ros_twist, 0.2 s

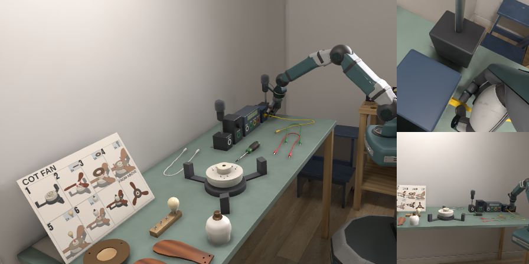R 631 -302 31, 51 40 -76, -28 -77 -58, 0, tips 17 34 107, 19 53 109, 7 45 63. Base. Camera 464 1680 746, 27 -89 -37, -96 -25 -10

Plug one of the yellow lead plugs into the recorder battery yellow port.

twist: {linear: {x: 0.009, y: -0.004, z: -0.005}, angular: {x: 0.00, y: 0.00, z: 0.00}}
gripper: {position: 0.000}
thumb: {thumb_x: 0.000, thumb_y: 0.000, thumb_z: 0.000}
index: {index_x: 0.000, index_y: 0.000, index_z: 0.000}
middle: {middle_x: 0.000, middle_y: 0.000, middle_z: 0.000}
cmd_vel: {linear: {x: 0.000, y: 0.000}, angular: {z: 0.00}}
